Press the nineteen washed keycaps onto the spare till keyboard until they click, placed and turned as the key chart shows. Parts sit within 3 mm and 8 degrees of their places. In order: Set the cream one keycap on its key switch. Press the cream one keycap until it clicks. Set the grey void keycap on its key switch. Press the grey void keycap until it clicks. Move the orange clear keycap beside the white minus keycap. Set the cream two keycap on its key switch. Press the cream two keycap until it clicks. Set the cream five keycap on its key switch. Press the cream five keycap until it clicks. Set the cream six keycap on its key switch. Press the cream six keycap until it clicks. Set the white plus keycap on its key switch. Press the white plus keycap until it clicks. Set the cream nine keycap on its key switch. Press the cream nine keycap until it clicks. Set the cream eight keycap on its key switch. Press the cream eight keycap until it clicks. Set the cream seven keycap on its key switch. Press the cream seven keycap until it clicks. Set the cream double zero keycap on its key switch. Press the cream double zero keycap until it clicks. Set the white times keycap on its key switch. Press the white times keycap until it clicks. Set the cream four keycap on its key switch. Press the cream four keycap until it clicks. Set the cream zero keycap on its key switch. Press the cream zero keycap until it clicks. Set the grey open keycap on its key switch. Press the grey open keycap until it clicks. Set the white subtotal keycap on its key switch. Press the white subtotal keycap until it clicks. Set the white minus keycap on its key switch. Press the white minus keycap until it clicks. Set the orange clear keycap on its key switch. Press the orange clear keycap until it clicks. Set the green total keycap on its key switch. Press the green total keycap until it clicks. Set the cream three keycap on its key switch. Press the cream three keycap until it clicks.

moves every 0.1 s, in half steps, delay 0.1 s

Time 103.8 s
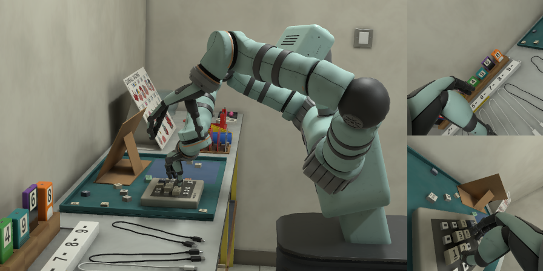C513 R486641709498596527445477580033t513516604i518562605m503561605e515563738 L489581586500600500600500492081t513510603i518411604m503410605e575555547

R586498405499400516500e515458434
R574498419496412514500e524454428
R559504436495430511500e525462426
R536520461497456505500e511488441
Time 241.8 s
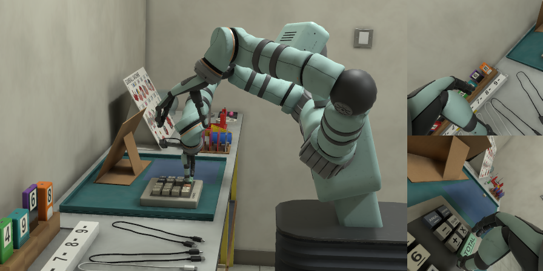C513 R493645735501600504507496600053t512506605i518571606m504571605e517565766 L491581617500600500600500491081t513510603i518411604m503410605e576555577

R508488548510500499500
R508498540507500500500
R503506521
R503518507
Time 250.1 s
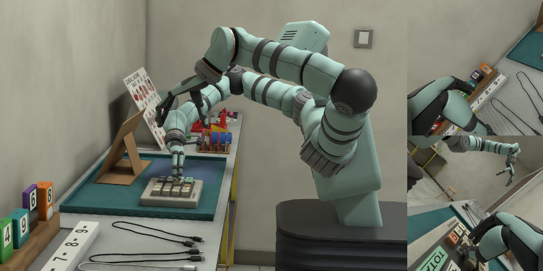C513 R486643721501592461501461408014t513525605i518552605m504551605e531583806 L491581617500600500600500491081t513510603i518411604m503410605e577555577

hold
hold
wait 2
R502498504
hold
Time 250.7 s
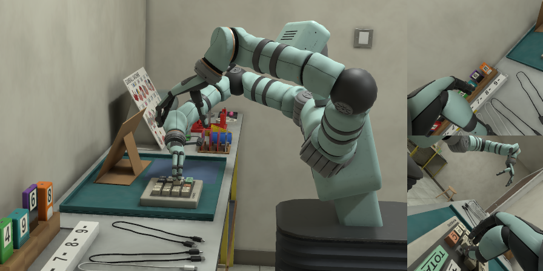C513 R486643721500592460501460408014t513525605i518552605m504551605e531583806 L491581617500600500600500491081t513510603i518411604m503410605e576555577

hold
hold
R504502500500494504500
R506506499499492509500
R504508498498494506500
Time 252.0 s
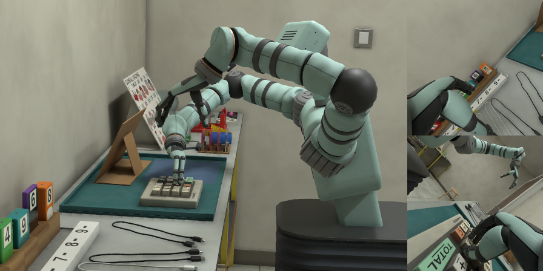C513 R486646721499592460507460409014t513525605i518552605m504551605e530586806 L491581617500600500600500491081t513510603i518411604m503410605e576555577

Rt500499500
Rt500498500i500502500m500502500
R502496501t500497500i500503500m500503500
R503492499504500500500t500497500i500503500m500504500
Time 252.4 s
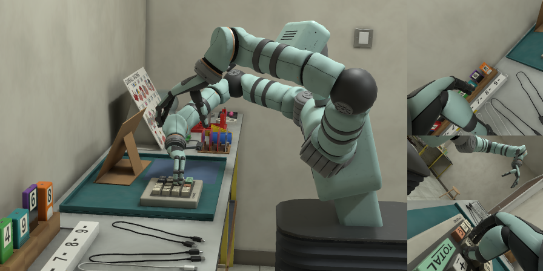C513 R486646721499592461507462408017t513523605i518553605m503553606e530585805 L491581617500600500600500491081t513510603i518411604m503410605e576555577

R502484497518500502500m500504500
R504476490532502501500t500499500i500502501
R503482476537502502500
R504492467532502501500
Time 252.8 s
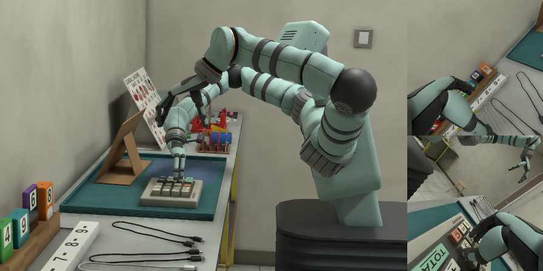C513 R486644720498597477506477403023t513521605i518556605m503557606e529576801 L491581617500600500600500491081t513510603i518411604m503410605e577555577

R502500478518500502500
R503506492506500502500
R503516499
R503524502t500501500
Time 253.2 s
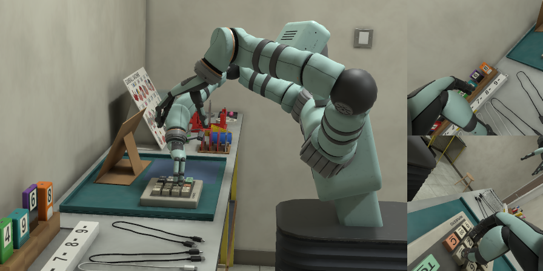C513 R486644716497599489506489401023t513521605i518557606m503557606e526568792 L492581617500600500600500491081t513510603i518411604m503410605e576554577

R502526501
hold
hold
hold
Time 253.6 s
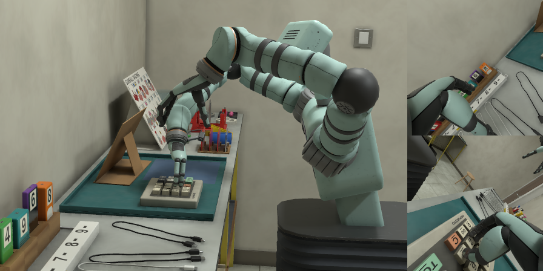C513 R487645716496599490506490401022t512522604i518556606m503557606e525568792 L492581617500600500600500491081t513510603i518411604m503410605e576554576

R503494499t501497501i500503500m500502500
R503462499t501490501i500508500m500508500
R501424498t501483500i500514500m500513500
R506400502t500488500
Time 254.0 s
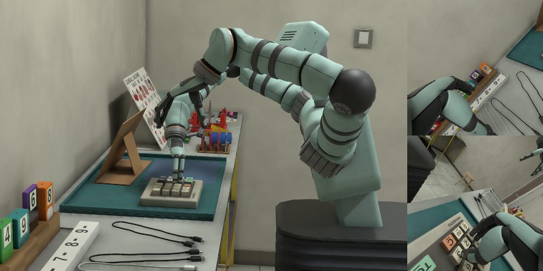C513 R486640716497599489506489401032t513517605i518561606m503561606e526567792 L491582617501600500600499491081t513510603i518411604m503410605e576555577

R510394511
R510396525500500500500i500502499e540454511
R515400559503500499500
R521400591504500498500
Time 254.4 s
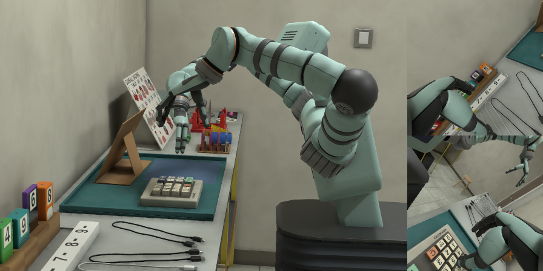C513 R488615722496599490505490401050t513507605i518570605m503570606e538554797 L492581616500600500600500491081t513510603i518411604m503410605e576555577

R528396612504500498500
R533400625506500499500
R535416628507500497500e566512553
R533436627507500497500
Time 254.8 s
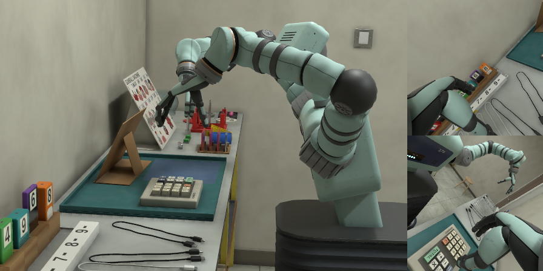C513 R495594748497600492505493400050t513507605i518570605m503570606e555553810 L492581617500600500600500491081t513510603i518411604m503410605e576555577

R532466626507498497500
R532488626508498495500
R531498628508500495500
R532498626507500497500
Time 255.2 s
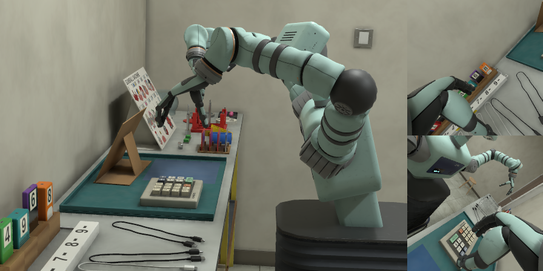C513 R500590772498600496506496400050t513507605i518570605m503570606e564557817 L491581617500600500600500491081t513510603i518411604m503410605e576555577

R531498616507500497500
R528500602e518526516
R519500571506500499500e508518510
R510500537
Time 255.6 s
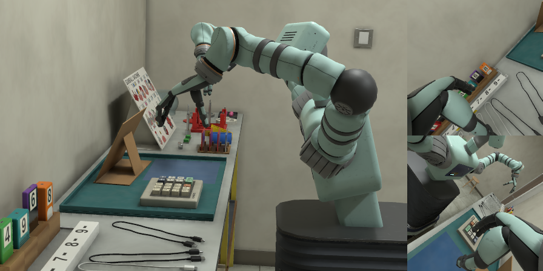C513 R506590796499600498505498400050t513507605i518570605m503570606e572564822 L492581617500600500600500491081t513510603i518411604m503410605e576555577

R505498515
hold
hold
hold
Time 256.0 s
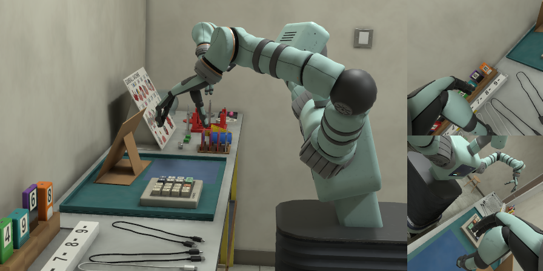C513 R507590799500600500505500400050t513507605i518570605m503570606e573565823 L491581617500600500600500491081t513510603i518411604m503410605e576555577

hold
hold
hold
hold
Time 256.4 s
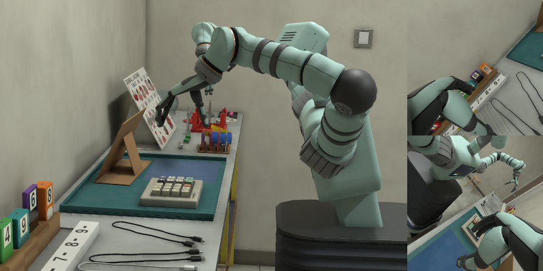C513 R507590799500600500505500400050t513507605i518570605m503570606e573565823 L491581617500600500600500491081t513510603i518411604m503410605e576555577

hold
hold
hold
hold
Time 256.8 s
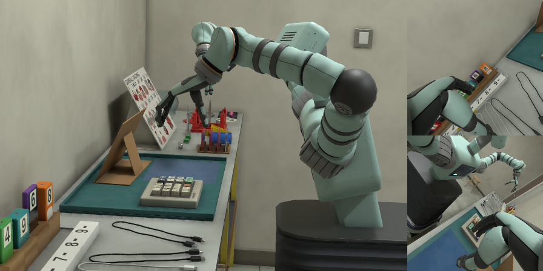C513 R507590799500600500505500400050t513507605i518570605m503570606e573565823 L491581617500600500600500491081t513510603i518411604m503410605e576555577

done
